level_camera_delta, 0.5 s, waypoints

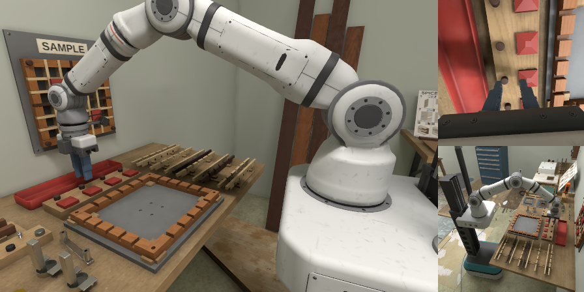R -395 293 612, 1 100 0, 89 -1 -47, 30. Base. Camera 361, 0 31 95, 100 -1 0

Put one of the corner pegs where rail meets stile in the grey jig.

R487500503500500501500 B500500500
